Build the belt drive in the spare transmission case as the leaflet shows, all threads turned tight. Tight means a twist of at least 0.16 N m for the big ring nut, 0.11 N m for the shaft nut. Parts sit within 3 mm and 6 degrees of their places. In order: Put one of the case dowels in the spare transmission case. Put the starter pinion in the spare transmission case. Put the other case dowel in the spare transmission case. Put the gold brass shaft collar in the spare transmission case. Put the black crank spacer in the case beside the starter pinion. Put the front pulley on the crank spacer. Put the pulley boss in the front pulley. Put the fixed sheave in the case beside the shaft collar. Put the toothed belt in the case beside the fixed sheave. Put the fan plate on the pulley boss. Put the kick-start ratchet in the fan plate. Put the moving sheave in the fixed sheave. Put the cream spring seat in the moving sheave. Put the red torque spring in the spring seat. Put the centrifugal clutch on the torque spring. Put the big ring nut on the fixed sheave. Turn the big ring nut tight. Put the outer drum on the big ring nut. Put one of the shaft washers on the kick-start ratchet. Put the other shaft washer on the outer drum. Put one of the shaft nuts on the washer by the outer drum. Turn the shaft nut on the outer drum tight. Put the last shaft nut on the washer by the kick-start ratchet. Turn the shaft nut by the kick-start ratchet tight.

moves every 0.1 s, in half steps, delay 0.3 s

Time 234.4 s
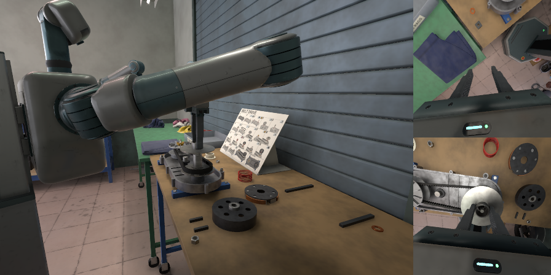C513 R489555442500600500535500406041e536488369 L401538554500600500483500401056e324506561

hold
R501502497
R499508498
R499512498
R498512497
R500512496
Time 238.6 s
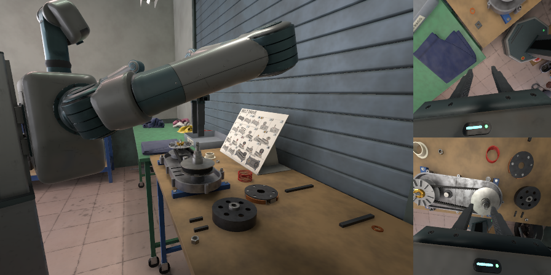C513 R490543448500600500535500407052e534481373 L400538554500600500483500401056e324506561

R516552631e476528630
R516552631
R516552631503500498503
R518552630
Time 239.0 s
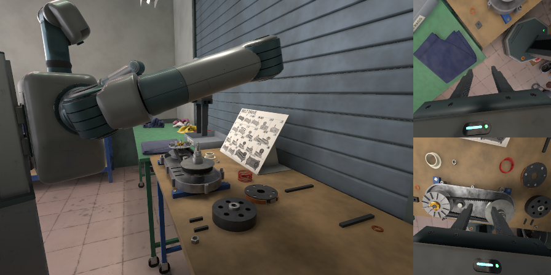C513 R493549469499600499536499407055e533484392 L401538554500600500483500401056e324506561

R517552628
R517552628
R517552628502500499504
R518550630
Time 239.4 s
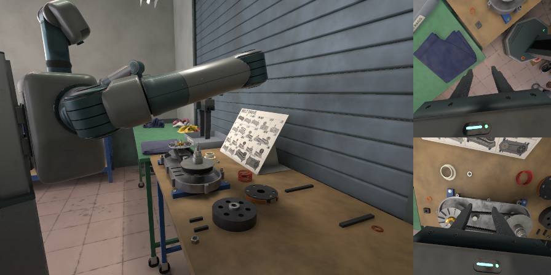C513 R496558492499600499536499407058e528489412 L401538554500600500484500401056e324506561

R517552628
R517558623
R513566609
R511572575
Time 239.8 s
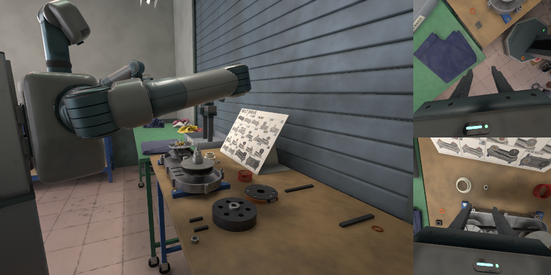C513 R499566515499600499536499407062e519496430 L401538554500600500484500401056e324506561

R505574539
R505562511
R502546499
R501526497
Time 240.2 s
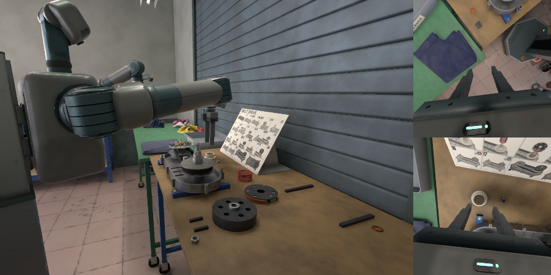C513 R501575533499600499536499407062e506505448 L401538554500600500484500401056e324505561

R500516496
R500510496502500499500
hold
R500502496
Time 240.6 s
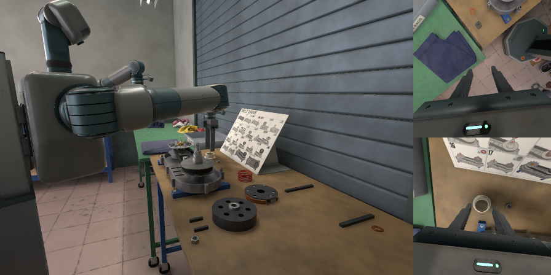C513 R502584536499600499536500407062e505510449 L401538554500600500483500401056e324505561

hold
hold
R500520496
R500538496
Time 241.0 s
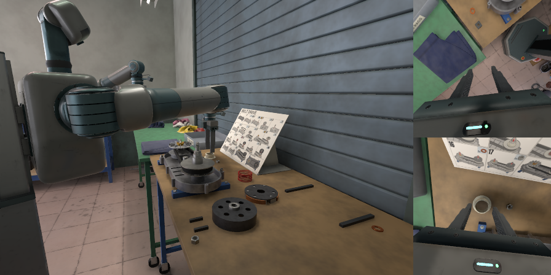C513 R502586537500600500536500407062e505510449 L401538554500600500483500401056e324505561

R500544496
R498534497
R500524496
R500516496
hold
